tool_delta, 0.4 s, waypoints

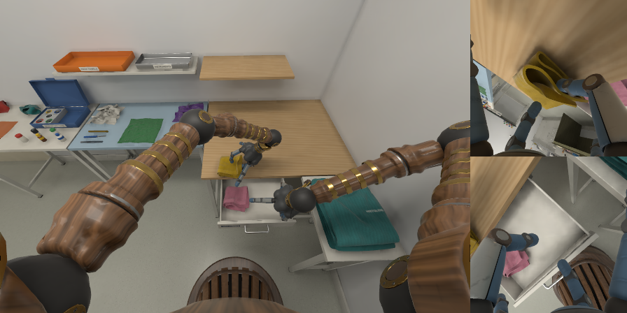R 221 795 337, 1 93 37, -5 37 -93, 57, tips 0 -38 179, 146 0 157, 0 38 179, -144 0 159. L 12 824 585, -59 81 5, 80 59 -8, 46, tips 0 33 179, 146 0 157, 0 -33 179, -146 0 157. Base. Head 0 52. Camera 1658, 0 79 61, 100 0 0

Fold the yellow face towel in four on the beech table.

R500500500500500500501t500501500i500500500m500500500r498500498 L502504472499500499504t500501500i500500500m500499500r500500500 B500500500 E500500
